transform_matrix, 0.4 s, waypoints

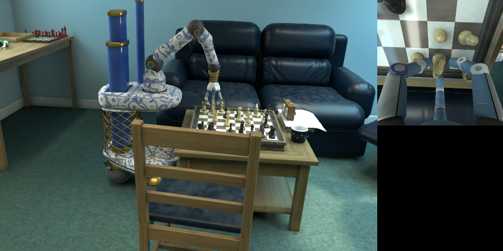R 432 116 103, 3 -6 -100, -88 47 -5, 39, tips 0 -28 147, 24 14 146, -24 13 147. Base. Camera 471 -2176 839, -8 93 -36, 99 10 3
matrix: -0.469 -0.883 0.026 0.432 -0.882 0.467 -0.058 0.116 0.039 -0.050 -0.998 0.103; gripper: 0.039; thumb: 0.000 -0.028 0.147; index: 0.024 0.014 0.146; middle: -0.024 0.013 0.147
base: 0.000 0.000 0.000

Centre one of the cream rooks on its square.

matrix: -0.661 -0.750 0.003 0.399 -0.750 0.661 -0.026 0.119 0.018 -0.019 -1.000 0.152; thumb: 0.000 -0.029 0.147; index: 0.024 0.014 0.147; middle: -0.024 0.014 0.147
